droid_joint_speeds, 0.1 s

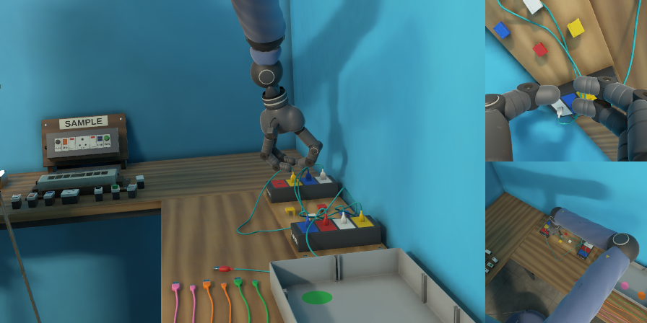R joints 90 20 -116 92 -50 -15 22, 850 23 119, 30 16 -94, -73 68 -12, 15, tips 0 -19 158, 15 18 160, -15 18 160. Torso joints 861. Base. Camera 338 -1482 537, 23 94 -24, 96 -26 -6

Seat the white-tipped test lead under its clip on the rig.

[-0.08, -0.04, -0.36, 0.19, 0.82, -0.62, -1.14, 0.90, 0.000, 0.000, 0.000, 0.000, 0.000, 0.000, 0.000, 0.000, 0.000, 0.073, 0.000, 0.000, 0.00]
